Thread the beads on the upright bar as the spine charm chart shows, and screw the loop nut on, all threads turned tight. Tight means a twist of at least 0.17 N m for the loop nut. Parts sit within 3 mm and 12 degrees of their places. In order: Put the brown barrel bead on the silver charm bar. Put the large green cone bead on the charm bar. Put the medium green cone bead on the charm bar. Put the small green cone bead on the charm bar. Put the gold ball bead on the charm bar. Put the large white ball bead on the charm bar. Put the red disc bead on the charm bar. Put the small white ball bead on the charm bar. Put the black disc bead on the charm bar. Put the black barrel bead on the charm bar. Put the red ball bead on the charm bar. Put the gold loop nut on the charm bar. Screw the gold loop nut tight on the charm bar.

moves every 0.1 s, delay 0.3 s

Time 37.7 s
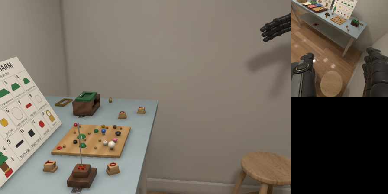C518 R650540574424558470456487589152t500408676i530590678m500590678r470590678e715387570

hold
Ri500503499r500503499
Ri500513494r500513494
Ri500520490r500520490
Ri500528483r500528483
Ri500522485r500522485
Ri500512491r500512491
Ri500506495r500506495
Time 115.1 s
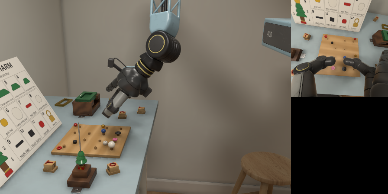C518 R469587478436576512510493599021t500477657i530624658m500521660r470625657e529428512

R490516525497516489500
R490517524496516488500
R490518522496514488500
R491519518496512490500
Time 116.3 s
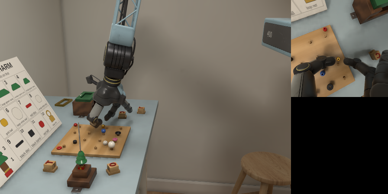C518 R461608502475593526555491583021t500477657i530624658m500521660r470625657e512433490

hold
R501500501500501500500
hold
hold
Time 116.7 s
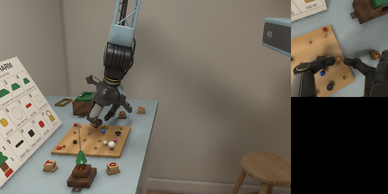C518 R461608502475593527555491583021t500477657i530624658m500521660r470625657e512433490

R500499499
R500501499
R500505499
R501509500
R501509500
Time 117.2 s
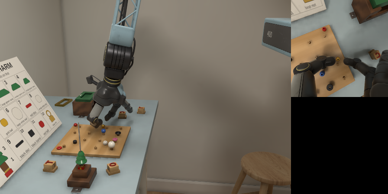C518 R462608502475593527555491583021t500477657i530624658m500521660r470625657e512433490

R501508500
R500505500
R500504500
R500503500
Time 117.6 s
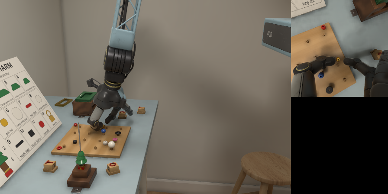C518 R462611502476593527555491583021t500477657i530624658m500521660r470625657e511436492

R501503500t500499501
hold
R501502500t500501501i500501499m500498500
R501502501500500500500t500503501m500495500
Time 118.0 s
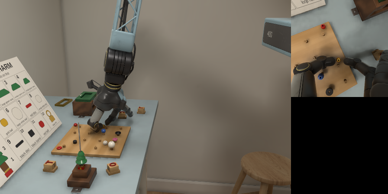C518 R462612502475593527555491583021t500477657i530624658m500521660r470625657e511437492

R501501501t500504501
Rm500495500
Rt500503501m500495500
Rt500503500m500495500
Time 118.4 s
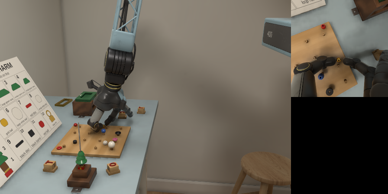C518 R462612502475593526556491583017t500478657i530623659m500518660r470625657e511437493

Rt500503500m500495500
Rt500504500m500495500
Rt500499500i500501499m500498499r500497502
R500501499t500500499i500499501r500495504
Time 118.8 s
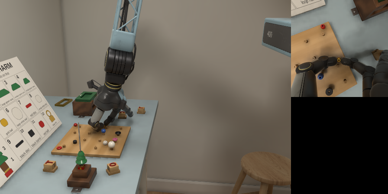C518 R462612502475593526555491583008t500482657i530623659m500513660r470625657e512437493

Ri500498502r500493505
Ri500498502m500499499r500495504
hold
Ri500498501r500497503
hold
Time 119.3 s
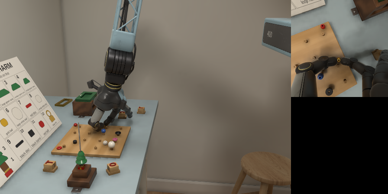C518 R462612502475593527555491583007t500482657i530621660m500512660r470619661e511437493

Ri500499500m500498499r500496503
R500499500i500502499r500496503
R500496500t500501500i500503498m500497499r500496503
R500490500r500497502
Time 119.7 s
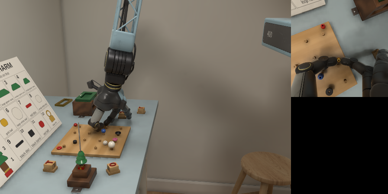C518 R462612502475593527555491583007t500482657i530616664m500512660r470617664e511437493

R500483499500499501500t500502500
R501475497501498502500
R503471492503497503500r500499500
R505470483505494507500
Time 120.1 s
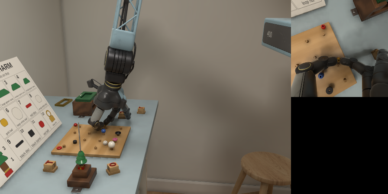C518 R462610502475593527555491583006t500482657i530617664m500511660r470612667e513434492

R506472474507491511500m500497499
R507473469507489514500t500502499
R505473464506488514500t500503499i500499501m500496498r500499501
R505473459506487514500i500498502r500497502
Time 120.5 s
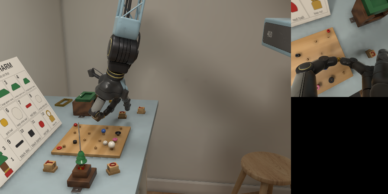C518 R463600498469591529552491585006t500482658i530617664m500511660r470610668e517427492

R505473456505486512500i500497502m500495498r500495503
R504474455503485509500t500504498i500496503m500494497r500494504
R501473453501484505500i500497502r500494504
R499474452499485500500i500499501r500494504
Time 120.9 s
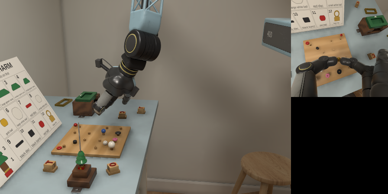C518 R465586482446579529537491593006t500482658i530615665m500511660r470609669e522423496

R497475451498485495500r500494503
R494477453498486490500
R493480455499487486500
R492484460499490485500e510468454
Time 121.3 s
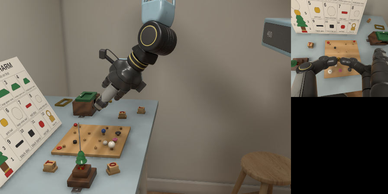C518 R465577465437575519519491598006t500482658i530609670m500511660r470602673e523416491

R492488465499492485500e508476458
R493493472499493487500e503484459
R494497474500494488500e499488454
R495502477500496491500m500495497e495494456
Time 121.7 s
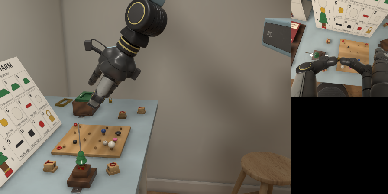C518 R463569447448585508500490600006t500482658i530610669m500511660r470598675e527403474

R496507482500497494500m500494497e493500464
R498507491t500503499m500496498r500501500e494503478
R500504497i500502498m500497498r500505498
Ri500504497r500508496
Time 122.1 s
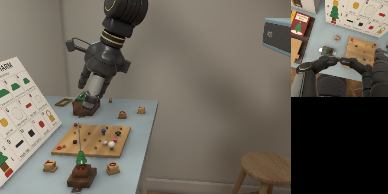C518 R461568435462593504490492599006t500482658i530610669m500511660r470598675e527398454

Rr500508495
R500501500t500502499i500500499r500506496
Ri500500499r500504497
R500500500i500499500r500503498
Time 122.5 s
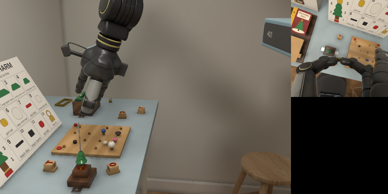C518 R461570434464593504489492599006t500483658i530613667m500512660r470604672e526399452

Ri500498501
hold
hold
R498499493
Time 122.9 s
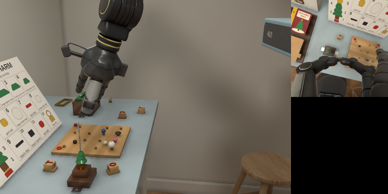C518 R461570434464593504489492599006t500483658i530611667m500512660r470609668e526399452

R496499485
R495499476
R495500474
R496503480
R497506488
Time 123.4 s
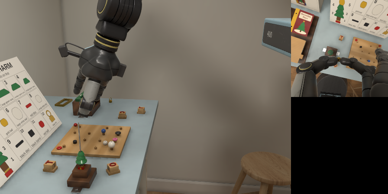C518 R460570430464593504489492599006t500483658i530610668m500512660r470610668e525399449

R498505495
R499502497
hold
hold
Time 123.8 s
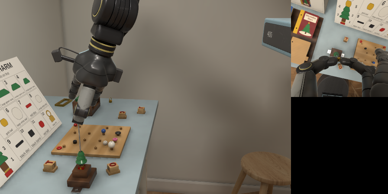C518 R458571423464593504489492599006t500483658i530610668m500512660r470610668e524400443

hold
R500502501
R500504501
R500506501
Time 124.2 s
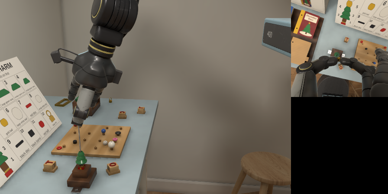C518 R458572422464593504489492599006t500483658i530610668m500512660r470610668e523401442

R500506501
R501505501
R500505500
R500503500
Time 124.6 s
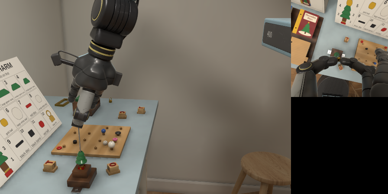C518 R458573422464593504489492599006t500483658i530610668m500512660r470610668e522402443

hold
hold
R501507500
R500515500
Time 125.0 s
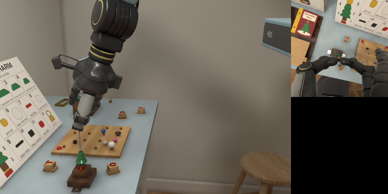C518 R458575422464593504489492599006t500483658i530610668m500512660r470610668e520404445

R500524501
R500527500
R501528500
R500525500
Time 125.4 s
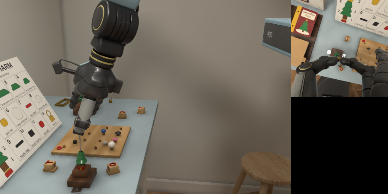C518 R458579422464593504489492599006t500483658i530610668m500512660r470610668e518406446

R500520500
R500514500m500498499
R500507501t500501500m500499500
R500502500t500499500m500501500
